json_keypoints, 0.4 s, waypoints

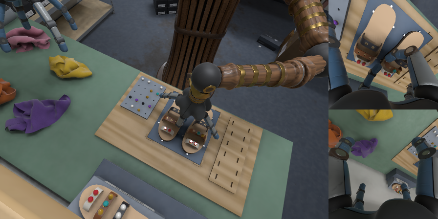R 555 -608 350, 28 1 -96, 47 87 14, 195, tips 0 -110 179, 109 0 179, 0 109 179, -109 0 179. L 671 -71 112, 0 1 -100, -84 54 0, 22, tips 0 21 163, 145 0 158, 0 -21 163, -146 0 158. Camera 945 -174 743, -42 0 -91, -13 99 6
{"right": {"points": [521.7, -608.8, 465.5, 504.3, -701.6, 334.7, 605.7, -514.1, 365.7], "thumb": [0.0, -109.6, 178.9], "index": [109.4, 0.0, 179.0], "middle": [0.0, 109.4, 179.0], "ring": [-109.4, 0.0, 179.0]}, "left": {"points": [671.1, -71.7, 232.0, 653.7, -59.9, 112.0, 688.8, -82.1, 112.0], "thumb": [0.0, 20.5, 162.6], "index": [145.4, 0.0, 158.1], "middle": [-0.3, -20.6, 162.6], "ring": [-146.0, 0.0, 157.6]}}

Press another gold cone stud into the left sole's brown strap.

{"right": {"points": [521.9, -608.5, 465.4, 504.6, -701.3, 334.7, 605.9, -513.8, 365.7]}, "left": {"points": [575.7, -186.3, 231.6, 555.3, -182.8, 111.6, 596.6, -188.6, 111.7], "thumb": [0.0, 20.7, 162.5], "index": [145.7, 0.0, 157.7], "middle": [-0.3, -20.8, 162.5], "ring": [-145.2, 0.0, 158.2]}}
